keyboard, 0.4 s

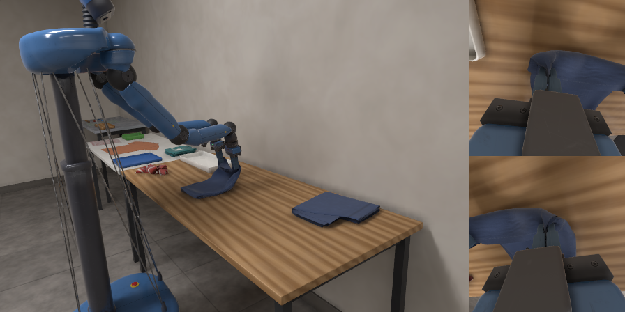R -21 504 1768, 9 98 15, 47 9 -88, 6. L -109 511 1934, 18 98 0, 47 -8 -88, 7. Base. Camera 628, -1 24 97, 100 5 0

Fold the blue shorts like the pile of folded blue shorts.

R> d7 f11 w4 k1 j1 L> d7 f10 w4 k1 j1 x3
